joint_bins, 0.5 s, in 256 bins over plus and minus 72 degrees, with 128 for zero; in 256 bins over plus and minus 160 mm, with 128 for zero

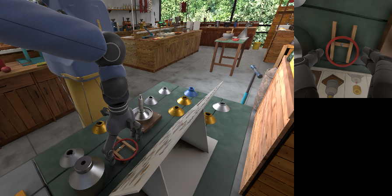R joints 111 49 -126 113 -67 5 58, 691 -334 28, -1 0 -100, -5 100 0, 116, tips 0 -70 176, 15 68 178, -15 68 178. Torso joints 627. Base. Camera 977 -547 452, -53 67 -52, 80 60 -3

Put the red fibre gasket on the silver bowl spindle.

127 128 130 128 127 127 128 168 128 137 128 128 121 128 128 121 128 128 128 128 128
